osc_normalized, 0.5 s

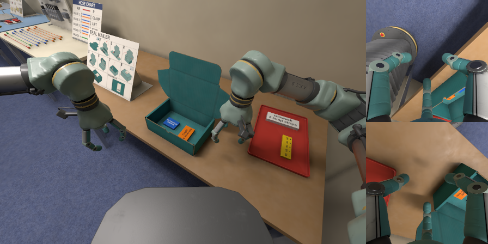R 428 -161 925, 0 0 -100, 55 84 0, 77, tips 0 -46 146, 40 23 147, -40 24 147. L 414 251 928, -1 0 -100, 86 50 -1, 66, tips 0 41 146, 36 -21 147, -35 -20 147. Base. Head -1 47. Camera 106 0 1339, 68 -1 -73, -1 -100 0

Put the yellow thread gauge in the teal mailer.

[-0.260, -0.592, -0.023, 0.007, -0.011, 0.038, -0.08, 0.000, 0.000, 0.000, 0.000, 0.000, 0.000, 0.000, 0.000, 0.000, -0.001, -0.003, 0.001, 0.000, 0.000, 0.000, 0.07, 0.000, 0.000, 0.000, 0.000, 0.000, 0.000, 0.000, 0.000, 0.000, 0.000, 0.000, 0.000, 0.000, 0.000]
